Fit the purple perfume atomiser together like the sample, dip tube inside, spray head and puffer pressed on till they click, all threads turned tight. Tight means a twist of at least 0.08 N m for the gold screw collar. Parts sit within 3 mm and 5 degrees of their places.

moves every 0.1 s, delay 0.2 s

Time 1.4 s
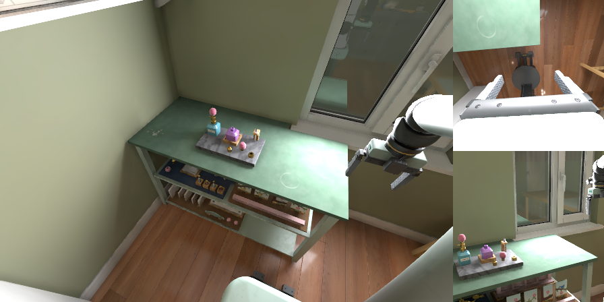C546 R606616328500600500592500461110e558524259

hold
B502500504
B507500515
B515500530
B522499544
B527498555
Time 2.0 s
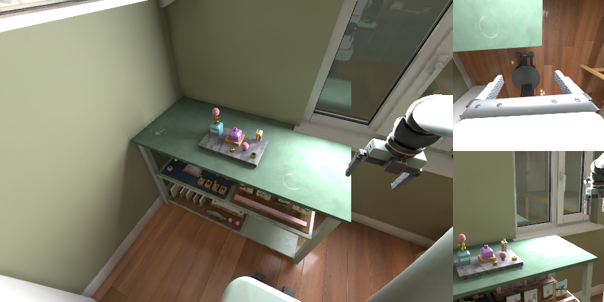C546 R606616328500600500592500461110e558524258

B531498564
B534496570
B534493572
B532492571
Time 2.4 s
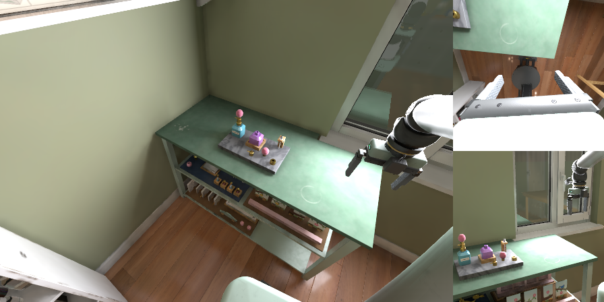C546 R606616328500600500592500461110e557524257

B529491566
B524491558
B519492548
B514494536
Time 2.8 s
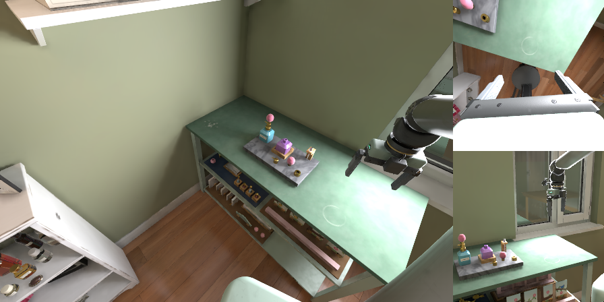C546 R605616328500600500592500461110e557524257

B508496522
hold
hold
hold
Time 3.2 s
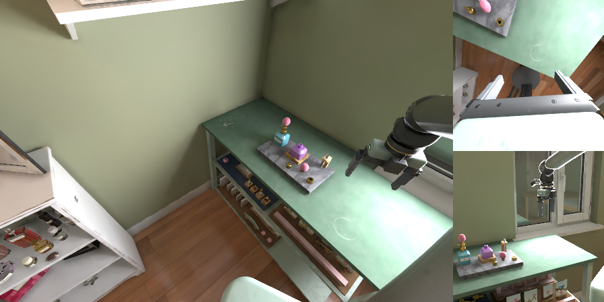C546 R605616328500600500592500461110e557524258

hold
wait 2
R500499500
R500493500e500493500
R500485500e500485500
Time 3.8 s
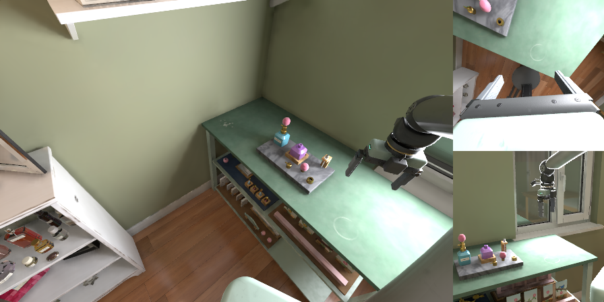C546 R606616328500600500592500461110e558524259

R500479500e500480500
R500477500e500479500
R500479500e500479500
R500485500e501482501
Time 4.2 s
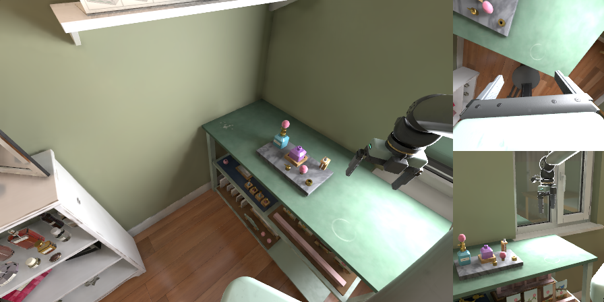C546 R606615328500600500592500461110e557524258

Re501490501
hold
hold
R500499500
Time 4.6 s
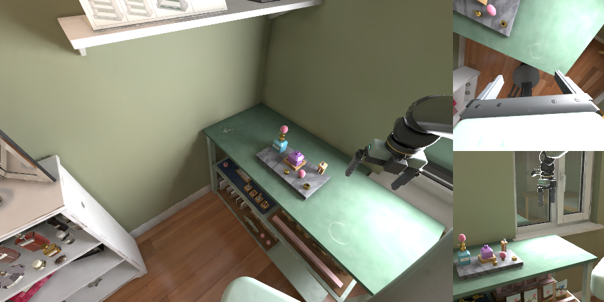C546 R606616328500600500592500461110e558524259

hold
R500500501500500500460
R501504506500500500460
R502510514500500500460
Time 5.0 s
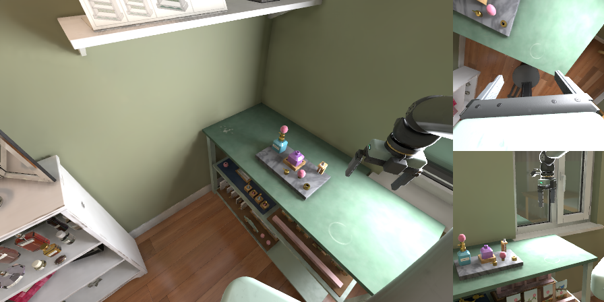C546 R606616328500600500592500461110e558524259

R504518526500500500473
R506525537
R507531544
R508533547
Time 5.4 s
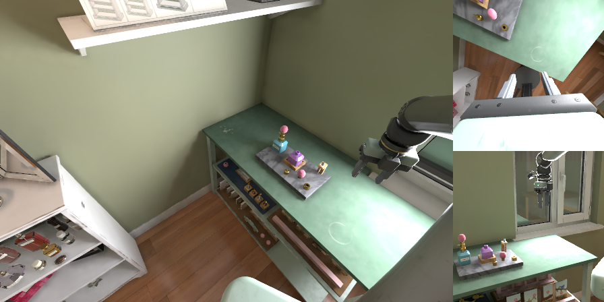C546 R606620334500600500592500461050e560526265

R508533547
R507533548
R507534548
R508534548
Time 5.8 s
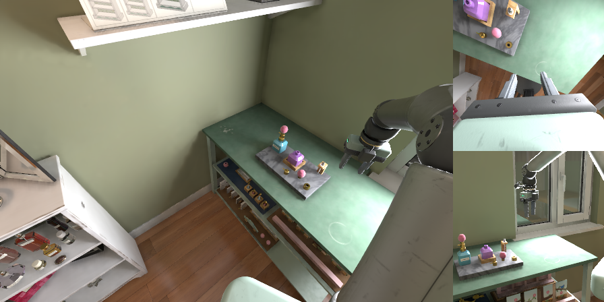C546 R610634354500600499592500461050e568537284

R508532547
R507530545
R506527538
R505522531
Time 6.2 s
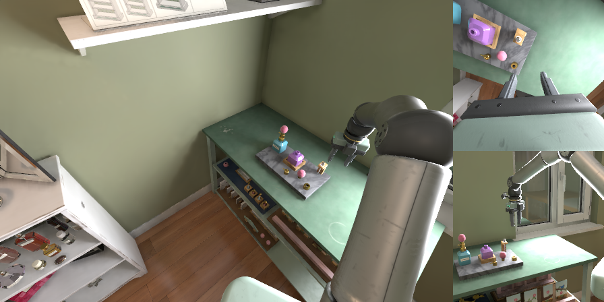C546 R613649375500600499592500461050e574553302

R504515523
R502511517
R502507511
R501505507
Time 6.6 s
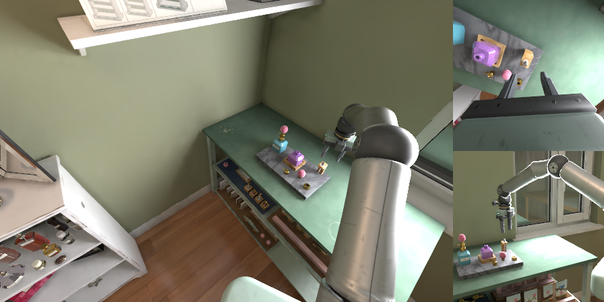C546 R615659389500600499592500461050e578569313

R501502504
hold
hold
R500500500
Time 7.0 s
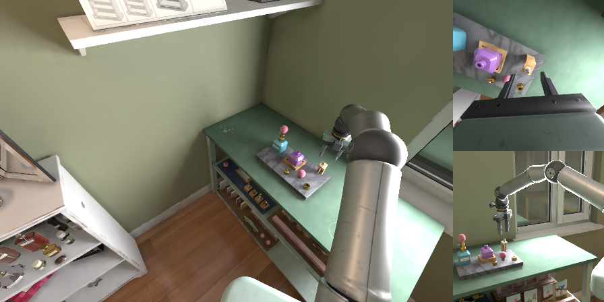C546 R616661392500600500592500461050e578573315

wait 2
R499505499500500500476
R498511498
R497517497
R497520497
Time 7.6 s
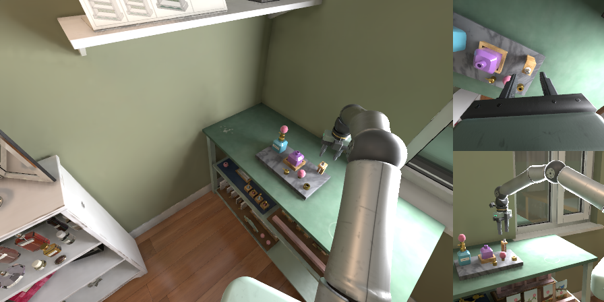C546 R615662392500600500592500461032e578574315

R498519498
R499516499
R500511500
R500506500
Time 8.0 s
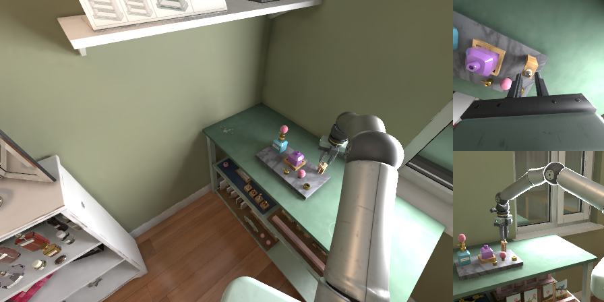C546 R614670391500600500592500461026e578575316

R500503500
R500501500
hold
R500500500500500500474
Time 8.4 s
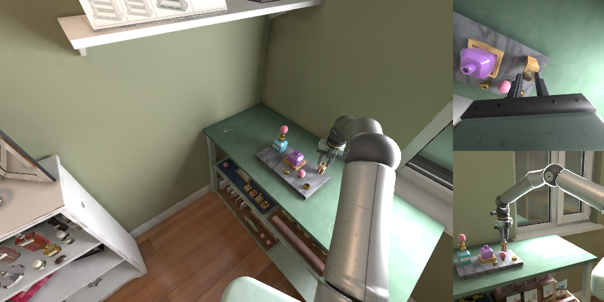C546 R614673391500600500592500461026e579577317

hold
R500500500
hold
hold
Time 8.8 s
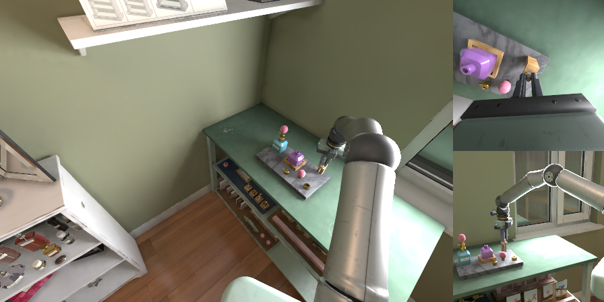C546 R614673391500600500592500461011e579577317

hold
R500491500
R500481500
R500468500
R500460500
R497460502
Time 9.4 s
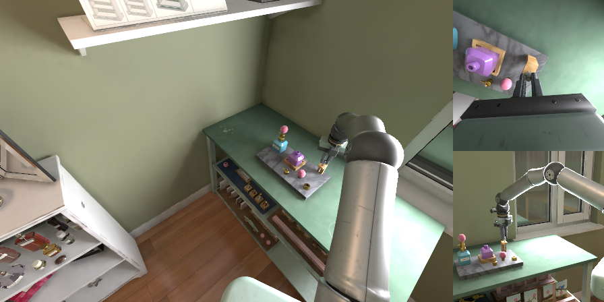C546 R614668391500600500592500461011e578575316

R491466506
R477477517
R464486527
R459492532
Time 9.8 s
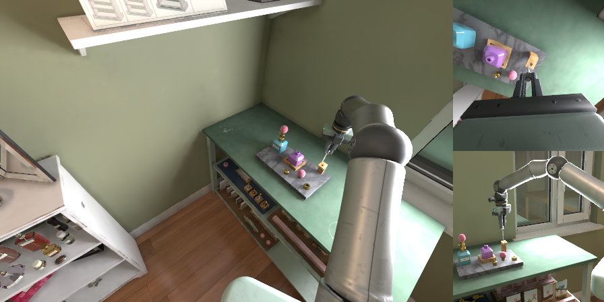C546 R611652393500600500592500461011e576569313

R461493530
R469496523
R477499517
R487504510
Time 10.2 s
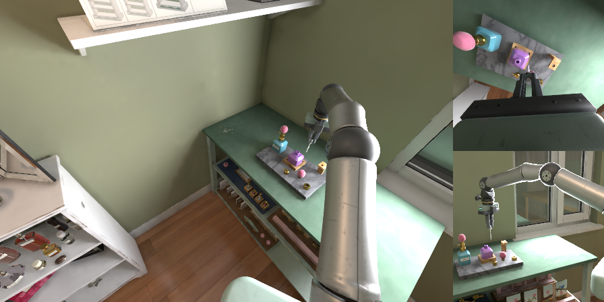C546 R594648406500600500592500461011e569575320

R494508505
R498507502
hold
R500501500
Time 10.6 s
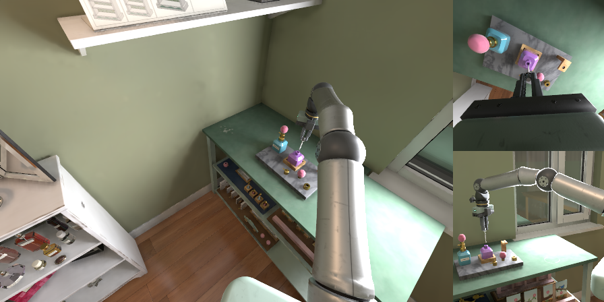C546 R589650410500600500592500461011e566581323

hold
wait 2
R500503500
R499507499
R499510499
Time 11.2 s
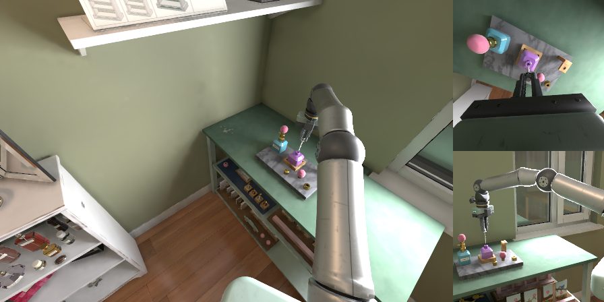C546 R589650410500600500592500461011e566581323

R500511500
R500516501
R500520500
R500524500
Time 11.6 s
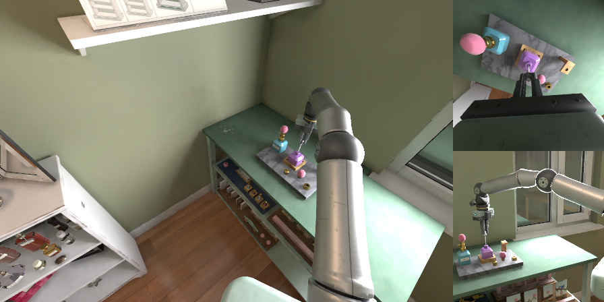C546 R589655410500600500592500461011e566582323

R501525500
R501522501
R500518500
R500512500
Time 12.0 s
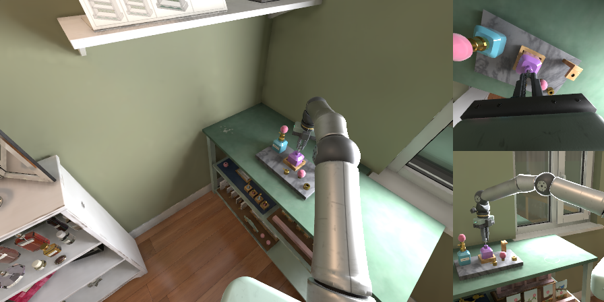C546 R589666410500600500592500461011e566587325

R500507500
hold
hold
hold
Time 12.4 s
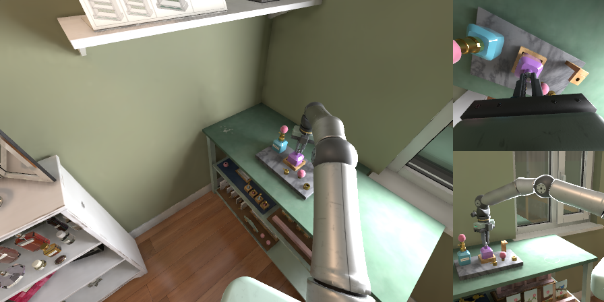C546 R589670410500600500592500461011e566588325

R500501500500500500534
hold
hold
hold
R500495500500498500500
